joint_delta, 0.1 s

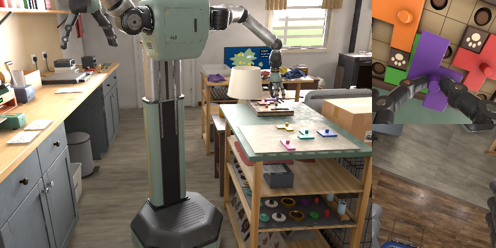R joints -6 140 1 98 -73 48 19, 429 -505 1295, 0 0 -100, 0 100 0, 126, tips 0 -75 145, 23 74 147, 0 74 147, -23 74 147. L joints 80 126 -121 92 -49 5 43, 48 696 880, 3 0 -100, -97 24 -3, 10, tips 0 15 144, 23 -82 143, 0 -13 146, -23 -78 145. Torso joints 836. Base. Camera 1422 -739 1365, -82 47 -33, 50 86 -2

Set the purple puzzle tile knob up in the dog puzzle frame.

R499500500500501499500500 L531480446428524527514490t500489495i500503501m500516492r500500500 B500500500
